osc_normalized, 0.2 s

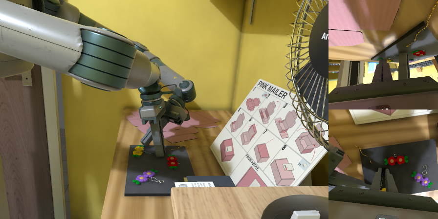R 548 120 23, 20 -1 -98, -5 -100 0, 14. L 486 161 33, -45 -67 -59, 83 -56 0, 2. Base. Camera 677 -667 416, -15 94 -30, 98 17 5

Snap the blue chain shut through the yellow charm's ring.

[0.000, 0.000, 0.000, 0.000, 0.000, 0.000, 0.78, 0.000, 0.000, 0.000, 0.000, 0.000, 0.000, 1.00, 0.000, 0.000, 0.000]
